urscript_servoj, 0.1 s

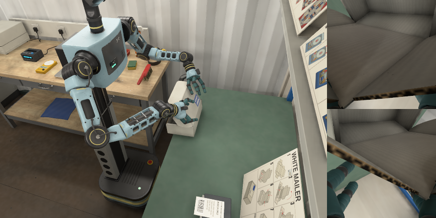R joints 29 40 -57 108 45 -35 -45, 499 -15 1037, 50 67 -55, -35 74 58, 76, tips 19 -47 131, 19 45 131, -19 48 131, -19 -47 131. L joints 1 33 -9 107 70 -57 -92, 502 160 1036, 48 -67 -57, 35 74 -57, 77, tips 18 48 131, 19 -45 132, -19 -47 131, -19 47 131. Torso joints 874. Base. Camera 660 -866 1846, -26 69 -67, 95 29 -6
servoj([0.5107, 0.6987, -0.9863, 1.8852, 0.7924, -0.6072, -0.7914]) # right
rq_move(81) # right
set_thumb([0.019, -0.047, 0.131]) # right
set_index([0.019, 0.045, 0.131]) # right
set_middle([-0.019, 0.048, 0.131]) # right
set_ring([-0.019, -0.047, 0.131]) # right
servoj([0.0177, 0.5763, -0.1603, 1.8610, 1.2258, -0.9952, -1.5999]) # left
rq_move(80) # left
set_thumb([0.018, 0.048, 0.131]) # left
set_index([0.019, -0.045, 0.132]) # left
set_middle([-0.019, -0.047, 0.131]) # left
set_ring([-0.019, 0.047, 0.131]) # left
set_torso([0.874])
set_base([0.000, 0.000, 0.0000])

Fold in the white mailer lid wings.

servoj([0.5691, 0.6687, -1.0136, 1.7974, 0.8875, -0.6279, -0.8417]) # right
rq_move(118) # right
set_index([0.019, 0.035, 0.133]) # right
set_ring([-0.019, -0.048, 0.131]) # right
servoj([0.0891, 0.5580, -0.1955, 1.7734, 1.2335, -1.0243, -1.6111]) # left
rq_move(116) # left
set_index([0.019, -0.037, 0.133]) # left
set_middle([-0.019, -0.048, 0.131]) # left
set_ring([-0.019, 0.048, 0.131]) # left
set_torso([0.873])
set_base([0.000, 0.000, -0.0001])
